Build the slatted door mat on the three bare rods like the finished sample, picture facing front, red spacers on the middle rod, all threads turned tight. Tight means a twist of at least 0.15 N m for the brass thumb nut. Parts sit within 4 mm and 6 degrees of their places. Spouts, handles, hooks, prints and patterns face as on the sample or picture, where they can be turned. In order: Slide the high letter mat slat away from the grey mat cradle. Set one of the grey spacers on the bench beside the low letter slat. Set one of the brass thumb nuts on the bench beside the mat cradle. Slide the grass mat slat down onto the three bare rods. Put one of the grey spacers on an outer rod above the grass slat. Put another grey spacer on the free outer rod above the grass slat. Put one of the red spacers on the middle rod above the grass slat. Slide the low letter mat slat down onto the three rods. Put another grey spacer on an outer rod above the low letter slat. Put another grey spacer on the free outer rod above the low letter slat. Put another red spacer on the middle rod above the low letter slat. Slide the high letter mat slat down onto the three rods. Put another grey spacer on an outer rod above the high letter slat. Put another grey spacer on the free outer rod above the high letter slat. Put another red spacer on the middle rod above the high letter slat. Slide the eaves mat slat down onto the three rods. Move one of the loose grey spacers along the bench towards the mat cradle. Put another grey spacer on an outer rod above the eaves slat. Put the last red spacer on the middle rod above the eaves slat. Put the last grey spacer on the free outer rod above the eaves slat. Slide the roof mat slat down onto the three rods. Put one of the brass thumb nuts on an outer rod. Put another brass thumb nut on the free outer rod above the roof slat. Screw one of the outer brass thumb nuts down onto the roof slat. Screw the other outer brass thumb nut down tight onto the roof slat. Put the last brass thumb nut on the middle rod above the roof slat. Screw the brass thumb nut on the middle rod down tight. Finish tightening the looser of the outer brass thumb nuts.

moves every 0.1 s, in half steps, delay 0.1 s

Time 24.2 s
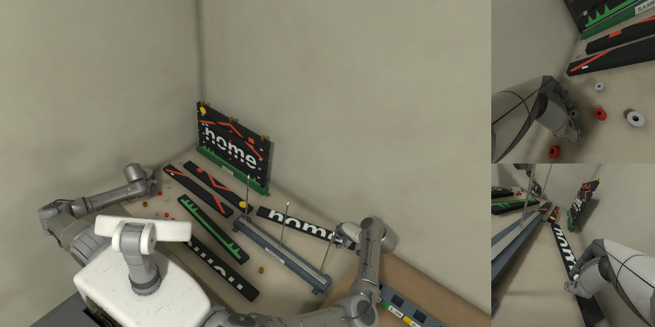C543 R606798457480597512452480585004t516536635i517565636m507547580r489543571e587746357 L400817545500600500491500400015t516472622i518428623m507453580r489457572e339758452

R542456416 L499508496500500502500t501495500
R548456413 Lt501495500i500504500
R548458413 L499508496t501496501i501504501
R545460418e517472449 Lt501496501
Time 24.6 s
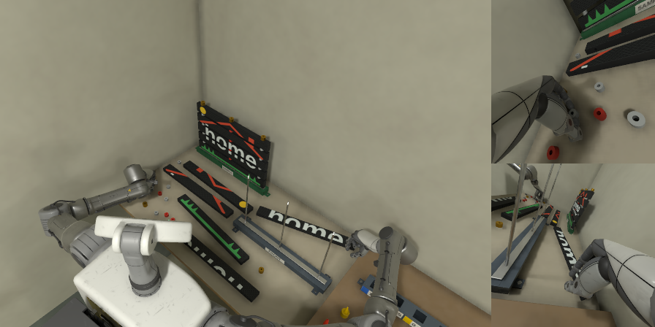C543 R616789439480597513452479585004t516536635i517565636m507547580r489543571e592742342 L400817545500600501491501400007t517466622i518432623m507453580r489457572e339759452

R538464426 Lt500496500i500504501
R530472444 L499510496t500499500i499500500
R518482463 Lt500497499i500503499m500500499r500500499
R508490482 Lt500496499i501504499m500500496r500500497
